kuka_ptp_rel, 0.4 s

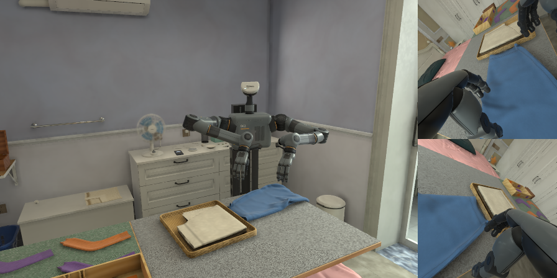R joints 87 74 -96 139 51 -87 122, 501 -163 969, 1 -1 -100, 84 -54 2, 69, tips 17 4 124, 27 89 125, 6 89 125, -16 90 121. L joints 57 56 -57 117 59 -63 34, 569 48 969, -1 0 -100, -78 63 1, 68, tips 17 -4 123, 27 -89 124, 6 -89 124, -16 -89 121. Torso joints 639. Base. Camera 2003 -549 1541, -97 12 -22, 13 99 -3

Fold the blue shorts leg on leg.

R: PTP_REL {A1 2.09, A2 -11.73, A3 0.81, A4 -3.45, A5 8.67, A6 -9.00, A7 15.87}
L: PTP_REL {A1 4.28, A2 -5.75, A3 -0.25, A4 -14.62, A5 14.74, A6 3.65, A7 -25.19}
L: GRIP(67.8)
